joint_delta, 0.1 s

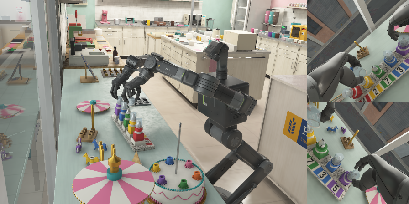R joints 125 53 -104 96 88 -65 33, 572 -249 154, 0 1 -100, 98 21 0, 32, tips 14 23 124, 25 68 125, 7 70 125, -10 43 56, -22 42 51. L joints 124 11 -95 76 86 -73 54, 578 -38 203, 0 0 -100, -97 24 0, 26, tips 15 -27 124, 24 -67 125, 7 -68 125, -10 -43 56, -22 -41 51. Torso joints 215. Base. Camera 1101 1290 724, -41 -84 -35, -90 42 5

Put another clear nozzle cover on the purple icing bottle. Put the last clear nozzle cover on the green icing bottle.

R542488515450549453453526t501485500i499515500m500515500r500497504l500499503 L492461497468495505508485t502480494i499508498m500509497r500500500l501501501 T501 B500500500
